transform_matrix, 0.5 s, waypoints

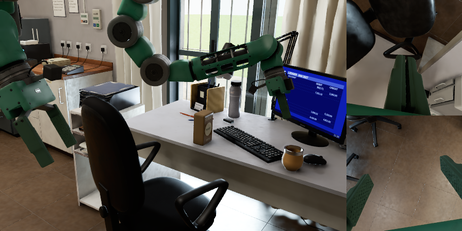R 281 -257 1072, 43 22 -88, 63 -77 12, 104. L 438 443 989, 46 -12 -88, -20 95 -24, 2. Camera 819 -517 1332, -64 70 -32, 73 68 1
right matrix: 0.644 0.631 0.432 0.281 0.605 -0.766 0.217 -0.257 0.468 0.122 -0.875 1.072; gripper: 0.104
left matrix: -0.864 -0.198 0.464 0.438 -0.285 0.950 -0.125 0.443 -0.416 -0.240 -0.877 0.989; gripper: 0.002

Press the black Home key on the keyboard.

right matrix: 0.647 0.627 0.433 0.280 0.602 -0.769 0.214 -0.257 0.468 0.122 -0.875 1.072
left matrix: -0.918 0.020 0.396 0.380 0.118 0.967 0.225 0.594 -0.378 0.253 -0.890 0.959; gripper: 0.000
